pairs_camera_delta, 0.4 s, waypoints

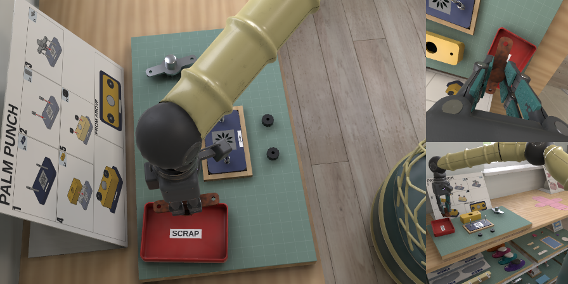R -48 95 863, 4 45 89, 14 88 -45, 23. Camera 964, -3 -45 -89

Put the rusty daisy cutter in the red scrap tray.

position x=-9 y=+43 z=+27 rotation rx=+0.4 ry=+3.5 rz=+8.4 grip=-6
